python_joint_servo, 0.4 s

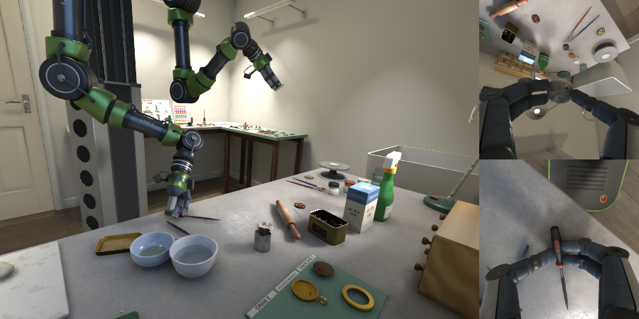R joints -35 -14 80 -34 -90 -57, 281 -152 1, -6 -1 -100, -14 99 0, 6, tips 0 -13 128, 12 11 130, -12 10 130. L joints -15 -4 136 -49 -99 -83, 508 217 418, 64 0 -77, 0 100 0, 27, tips 0 23 129, 12 -21 131, -12 -22 131. Torso joints 775. Base. Camera 642 -701 360, -28 93 -25, 95 30 5
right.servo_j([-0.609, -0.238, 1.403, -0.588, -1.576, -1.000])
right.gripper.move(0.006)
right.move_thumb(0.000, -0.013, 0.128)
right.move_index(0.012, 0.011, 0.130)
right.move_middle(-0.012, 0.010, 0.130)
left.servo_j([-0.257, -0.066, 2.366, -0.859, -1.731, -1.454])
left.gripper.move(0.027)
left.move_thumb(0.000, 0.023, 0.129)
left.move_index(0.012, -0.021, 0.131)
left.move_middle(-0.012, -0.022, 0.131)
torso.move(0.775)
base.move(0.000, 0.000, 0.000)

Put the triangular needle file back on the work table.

right.servo_j([-0.610, -0.237, 1.402, -0.588, -1.575, -0.998])
right.gripper.move(0.021)
right.move_thumb(0.000, -0.021, 0.129)
right.move_index(0.012, 0.020, 0.130)
right.move_middle(-0.012, 0.021, 0.130)
left.servo_j([-0.257, -0.065, 2.366, -0.859, -1.732, -1.455])
left.gripper.move(0.013)
left.move_thumb(0.000, 0.010, 0.122)
left.move_index(0.012, -0.012, 0.127)
left.move_middle(-0.012, -0.012, 0.126)
